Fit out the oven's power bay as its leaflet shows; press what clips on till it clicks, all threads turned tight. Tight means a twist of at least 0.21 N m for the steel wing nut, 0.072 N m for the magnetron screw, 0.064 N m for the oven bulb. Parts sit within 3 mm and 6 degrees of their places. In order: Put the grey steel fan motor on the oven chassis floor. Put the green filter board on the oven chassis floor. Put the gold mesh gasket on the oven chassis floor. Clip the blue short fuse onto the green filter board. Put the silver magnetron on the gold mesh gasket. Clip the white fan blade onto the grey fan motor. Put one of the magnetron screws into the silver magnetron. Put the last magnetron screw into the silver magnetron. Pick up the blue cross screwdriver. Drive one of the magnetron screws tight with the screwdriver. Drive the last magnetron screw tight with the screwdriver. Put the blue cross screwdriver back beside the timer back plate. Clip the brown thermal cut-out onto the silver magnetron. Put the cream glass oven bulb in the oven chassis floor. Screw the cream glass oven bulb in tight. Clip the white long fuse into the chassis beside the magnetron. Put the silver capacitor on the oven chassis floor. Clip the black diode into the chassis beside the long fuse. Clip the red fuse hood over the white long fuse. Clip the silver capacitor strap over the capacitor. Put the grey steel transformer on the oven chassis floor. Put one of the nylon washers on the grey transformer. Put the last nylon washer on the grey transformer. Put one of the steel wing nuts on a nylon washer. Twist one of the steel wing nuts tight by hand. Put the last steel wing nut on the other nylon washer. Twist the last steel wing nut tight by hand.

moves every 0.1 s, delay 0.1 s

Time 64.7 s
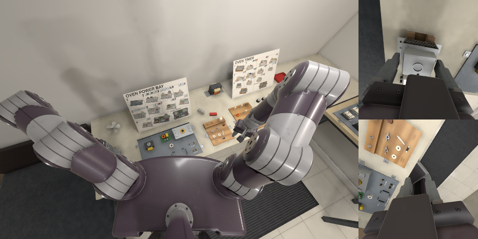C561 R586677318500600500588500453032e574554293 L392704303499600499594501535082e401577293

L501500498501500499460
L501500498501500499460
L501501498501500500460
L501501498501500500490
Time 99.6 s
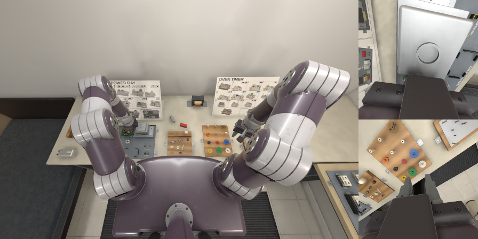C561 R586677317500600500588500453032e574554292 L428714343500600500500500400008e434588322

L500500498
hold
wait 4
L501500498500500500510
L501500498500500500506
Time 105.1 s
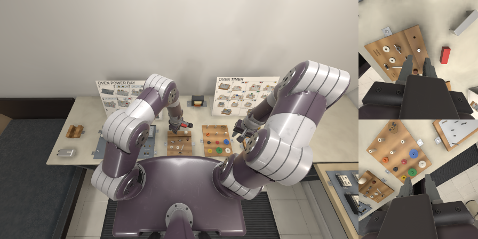C561 R586677317500600500588500453032e573554292 L499708339500600500549500587027e489583316

L498518499
L498518499500500500500
L498517499
L498514499
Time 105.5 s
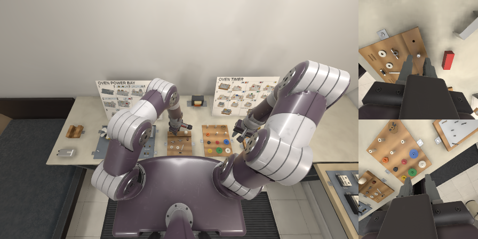C561 R586677317500600500588500453032e573554292 L499715340500600500549500587027e489589318

L499510499
L499508498
hold
L499502498
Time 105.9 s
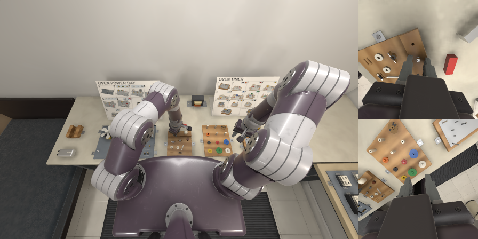C561 R586677317500600500588500453032e573554292 L499719340500600500549500587027e490594319

L499501498500500500473
hold
hold
hold
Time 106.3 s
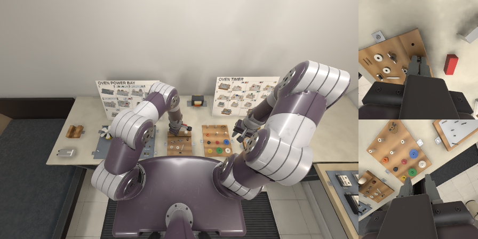C561 R586677317500600500588500453032e573554292 L499720340500600500549500587008e490594319

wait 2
L499490498
L499480498
L497475499
L493476499500499500500
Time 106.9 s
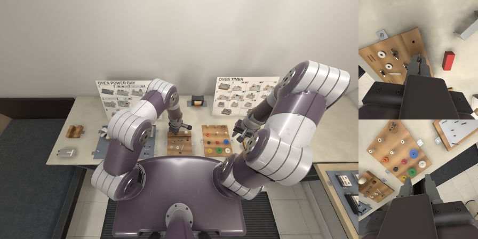C561 R586677317500600500588500453032e573554292 L499714340500600500550500587008e489590318

L479479500500494500500
L464483501500487500500
L454485502500482500500
L449487503500480501500
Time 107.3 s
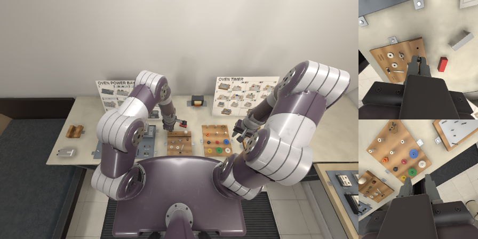C561 R585677317500600500588500453032e573554292 L488705341501600500538499593008e482581317

L448488502500478501500
L449490502500478501500
L455498501500483501500
L463507501500488501500
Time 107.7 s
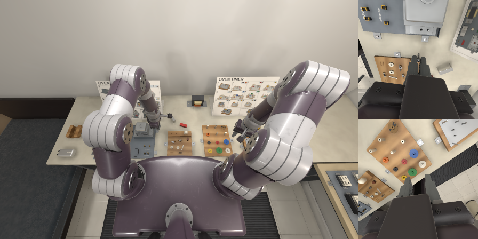C561 R586677317500600500588500453032e573554292 L467700342501600501507499600008e466575318

L478515500
L492517500500498500500
R500501498 L499512499
hold
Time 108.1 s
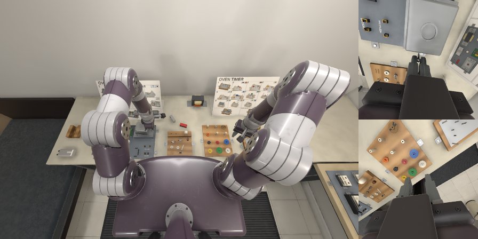C561 R586677317500600500588500453032e574554292 L460705343500600500499500600008e459579321

hold
hold
hold
hold
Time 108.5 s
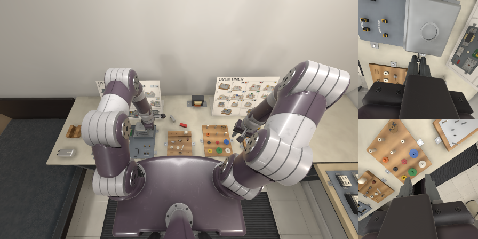C561 R586677317500600500588500453032e573554292 L460706343500600500499500600008e459580321

hold
hold
L501500498
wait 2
L500501499
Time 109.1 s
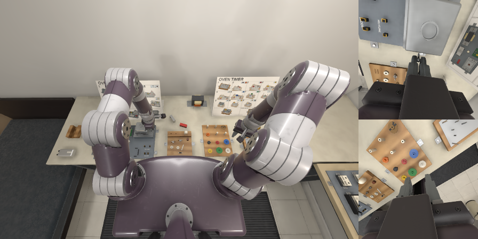C561 R586677317500600500588500453032e573554292 L460706343500600500500500600008e459580321

hold
hold
L498501498
L496502498
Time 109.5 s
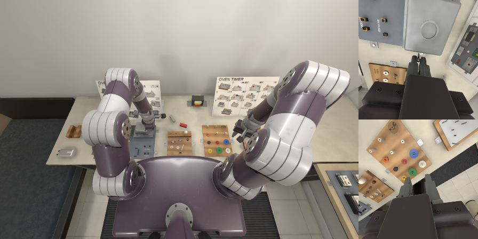C561 R586677317500600500588500453032e573554292 L460706343500600500500500600008e459580321

L495502498
L495502499
L495502499
L495503498
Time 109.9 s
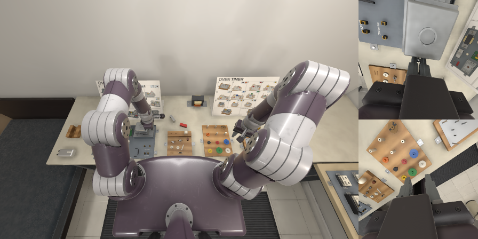C561 R586677317500600500588500453032e573554292 L458707343500600500500500600008e458580322

L495503498
L496503499
L497504499
L499505498
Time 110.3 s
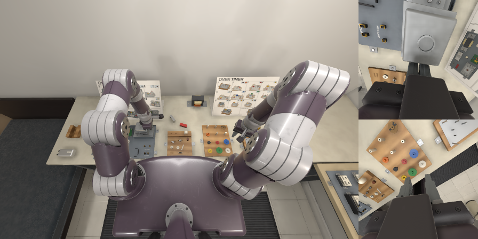C561 R586677317500600500588500453032e573554292 L456708343500600500500500600008e456581322

L500506498
L500506498
L500506498
L499505498
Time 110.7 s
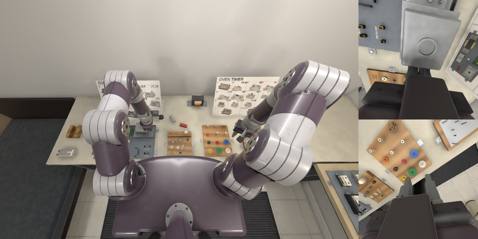C561 R586677317500600500588500453032e573554292 L456710343500600500500500600008e456583323

L499505499
L500505499
L500506498
L500506498
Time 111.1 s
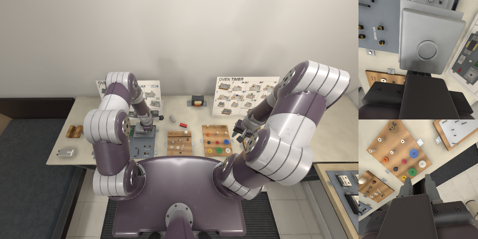C561 R586677317500600500588500453032e573554292 L456712343500600500499500600008e456585324

L499506498
L499505499
L500504499
hold
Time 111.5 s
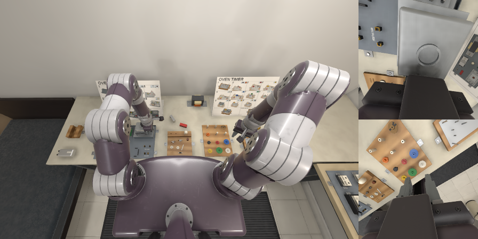C561 R586677317500600500588500453032e573554292 L456714343500600500499500600008e456588324

L499500498
hold
hold
hold
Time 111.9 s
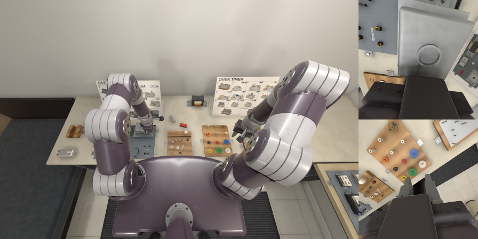C561 R586677317500600500588500453032e573554292 L456714343500600500499500600008e456588324

hold
hold
R510504503500505500503 L500500499500500500510
R522507508500511500500 L500500499500500500506
R534510514500516500500
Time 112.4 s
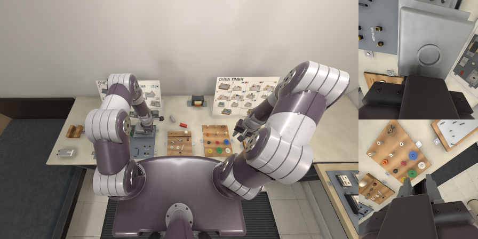C561 R589678319500600500586500449035e575555293 L456714342500600499499501600017e456588324

R542512518500519500500 L499498502
R546514520500522500500 L500490500
R548514520501523499500 L500477500
R549513520501523499500 L499464498
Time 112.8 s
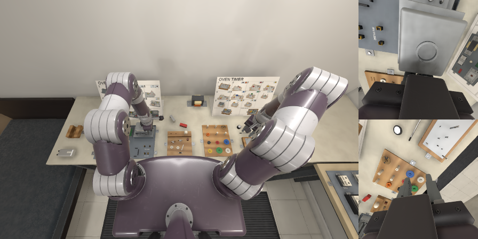C561 R609684328499600500564500423035e588565298 L456709343500600500500500600014e456583322

R548513520501523499500 L498456496
R547515520500524499500 L494452493
R546518520500524499500 L488453489500502500500
R542526518501523499500 L481463484500513501500
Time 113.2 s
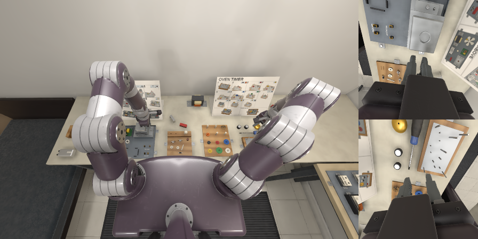C561 R628690337499600499537500407035e597575302 L454692342500600501500499600014e455570316

R535533515501522499500 L476475480499525501500
R523539510501518499500 L470485476499532500500
R511541505501513499500 L466491472499534500500
R504535501501509498500 L462494469499535501500
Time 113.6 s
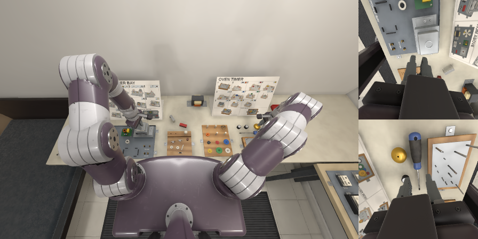C561 R641705343499600499508499400035e605595306 L444681333500600501537499593014e448558306

R501524500501506498500 L461495468499534501500
R500513499501503499500 L463496469499532500500
L467497473499529500500
L474497478499523501500
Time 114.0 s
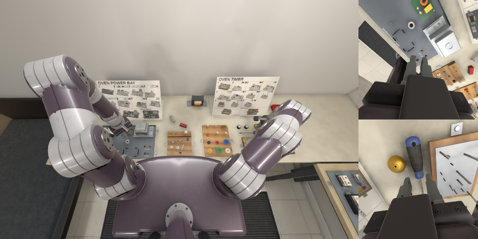C561 R643713344500600500501500400035e608606307 L429679321501600501576499565014e438555298

L481498484499517501500
L489500490500509500500
L496501495500503500500
L499501498
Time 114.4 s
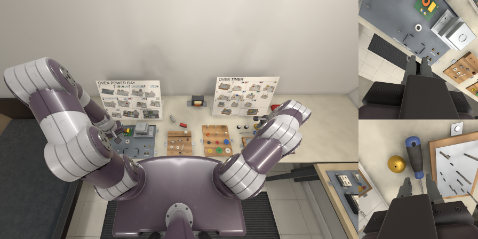C561 R643714344500600500501500400035e608606307 L423678316500600501588499548014e433553294

hold
hold
hold
R497499498 L498501498
